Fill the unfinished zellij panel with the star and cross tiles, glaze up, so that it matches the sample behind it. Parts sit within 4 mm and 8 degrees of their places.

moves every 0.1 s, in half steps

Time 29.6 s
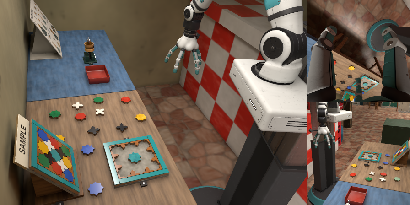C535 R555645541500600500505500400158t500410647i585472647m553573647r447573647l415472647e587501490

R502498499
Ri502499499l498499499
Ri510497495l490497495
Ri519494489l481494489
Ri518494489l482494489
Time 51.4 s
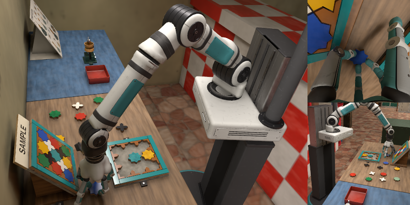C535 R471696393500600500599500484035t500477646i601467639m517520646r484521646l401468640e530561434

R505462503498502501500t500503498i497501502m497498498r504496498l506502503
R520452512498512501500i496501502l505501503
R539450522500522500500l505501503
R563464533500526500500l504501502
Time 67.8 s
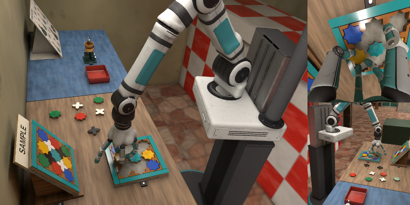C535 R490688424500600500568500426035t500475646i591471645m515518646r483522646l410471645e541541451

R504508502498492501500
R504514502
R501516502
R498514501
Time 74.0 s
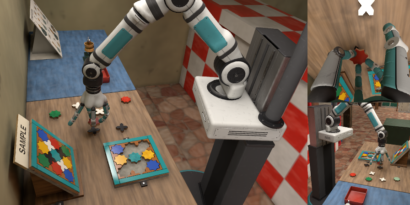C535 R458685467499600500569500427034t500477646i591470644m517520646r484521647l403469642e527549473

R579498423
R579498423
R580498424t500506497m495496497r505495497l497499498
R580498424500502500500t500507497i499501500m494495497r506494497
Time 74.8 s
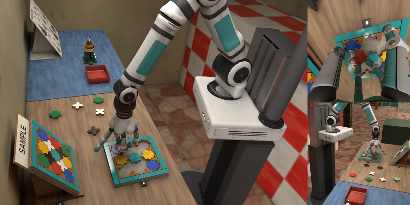C535 R492685433499600501568501427034t500477646i589471645m517520646r483520647l402468641e544538457

R578498426t500507497m494495497r506494497
R572504431
R562510440
R545514457499502498500r506494496
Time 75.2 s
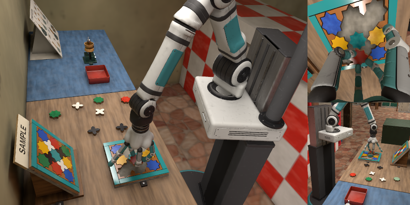C535 R505686420499600501568501427034t500477646i589471645m516520647r483520647l401468641e550537449

R528512474
R514508488t500506497m495495497r505495497
Rt500504498m496496498r505496498
hold
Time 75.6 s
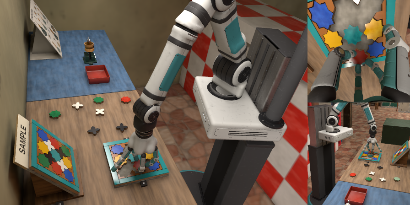C535 R509688416500600500567501426034t500477646i589471645m517520647r483520647l401468641e550537446

Ri501499500
hold
R500504503
R498510501
R498514501
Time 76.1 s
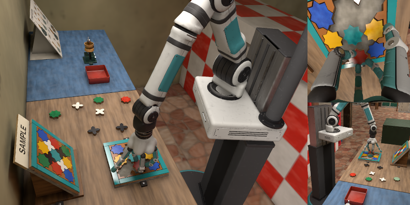C535 R508689416500600500567500426034t500477646i591470644m517520647r484520647l401468641e549538446

R501516502
R501514502
R501512502l497499498
Rt500501499i506498497m497499499r502499498l496498497
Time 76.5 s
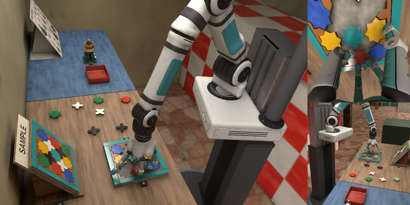C535 R508693416500600500567500426034t500477646i591470645m517520647r484520647l401468641e547540444

Rt500494500i513496492m501504500r499504499l494498495
R501498502t500490501i517495489m503507500r497507500l490496491
Rt500490501i517495487m504507500r496507501l490497492
hold
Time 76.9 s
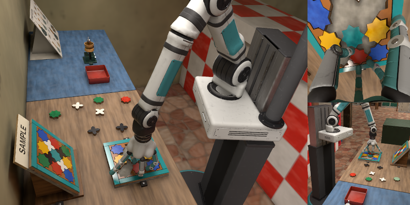C535 R508693416500600500567500426047t500468647i607465634m519525646r481525647l395466636e547540444

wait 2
Rl496499496
Rl497499497
Rl497499497
Rl497499497
hold
R503496503t500499500m500501500r499501500
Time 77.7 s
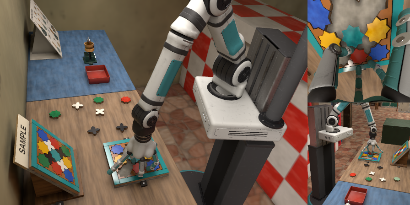C535 R508693416500600500567500426052t500466647i613464629m520527646r480527647l389464631e547540444

R503480503
R501464507500502500500
R496458527500506500500
R492464552500512500500
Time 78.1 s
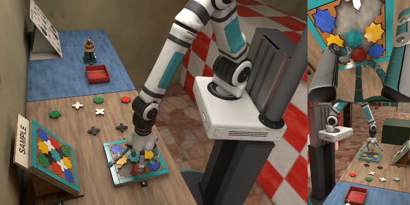C535 R507686419500600500565500424053t500465647i613464629m520528646r479528647l389464631e550537448

R486478580500514500500
R483492601500516500500
R481498611500516500500
R481498613500514500500
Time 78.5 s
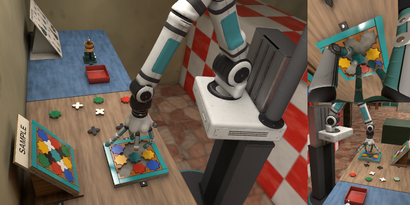C535 R503684441500600499556500417054t500465647i613464629m520528646r479528647l389464631e551534458

R480498612500514500500
R481500613501514502500
R480498612501516502500
R480498612503516500500
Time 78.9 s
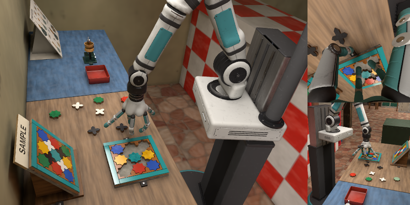C535 R499685461500600499547499412054t500465647i613464629m520528646r479528647l389464631e549533470

R480498612503514500500
R479500615503514500500
R479500615501514502500
R480500612500514500500
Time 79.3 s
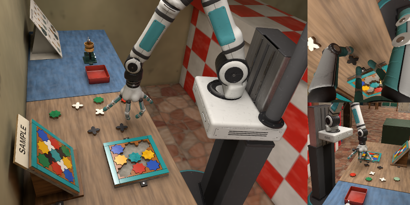C535 R494685488499600499536499407054t500465647i613464629m520528646r479528647l389464631e546534480

R480498612502516499500
R480498612503516500500
R480498612503514500500
R480500612503514500500
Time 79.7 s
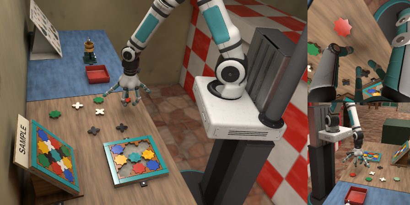C535 R490684509500600499527499404054t500465647i613464629m520528646r479528647l389464631e544537491

R482512602501514502500
R484520587501514502500
R491520563503514500500
R494516539502512499500
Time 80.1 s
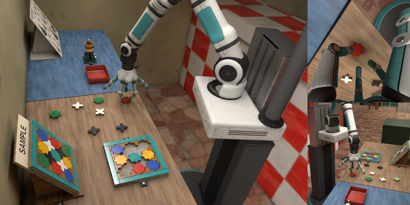C535 R486688529500600500515500401054t500465647i613464629m520528646r479528647l389464631e540543501

R497508518
R500502506501502502500
hold
hold
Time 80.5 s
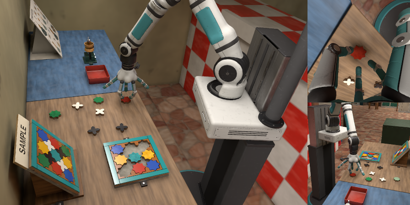C535 R486689530500600500514500401054t500465647i613464629m520528646r479528647l389464631e539544503

hold
hold
R502498499
R500498497
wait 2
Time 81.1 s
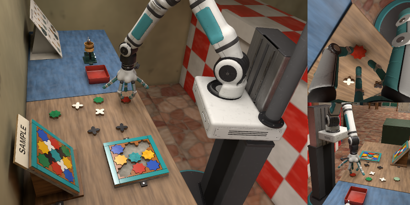C535 R486689530500600500514500401054t500465647i613464629m520528646r479528647l389464631e539544502

hold
R503516500500498500500
R503532500500496500500t500502500m499499500r502498500l499499498
R503534500t500506500m497496500r504495500
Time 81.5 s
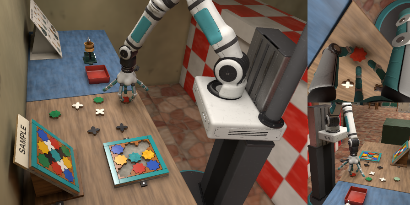C535 R486694530500600500515500401052t500466647i613464629m520528646r480527647l390464631e537546504

R503526500t500509500m495493500r506493500
R503514500t500510500m494491500r506491500l497499497
Rt500505500m496494500r504495500
Rt500502499m500499500r502497499
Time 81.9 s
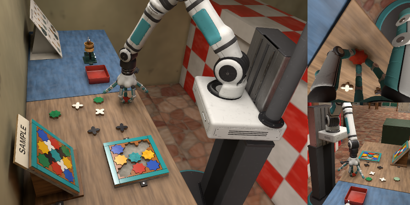C535 R486696530500600500515500401038t500473648i613464629m516521647r484523648l391464632e535548505

Rt500505497i498500502m499499498r503495496l497499497
Rt500507497i495501504m497498498r504494496l500501500
Ri494502505m497497498l502501501
Rt500505498i494502505m497496498r504495498l502501502
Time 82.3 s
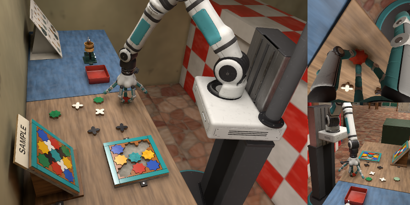C535 R486696530500600500515500401035t500476646i608465633m516521646r484521646l394466636e535548505

Rt500505498i494502505m496496498r505495498l501500501
Rt500506497i494502505m496495497r505494497l501500501
R504498499t500507497i494502504m495495497r506493497l503501502
R504492499i494502504m495494497l504501503
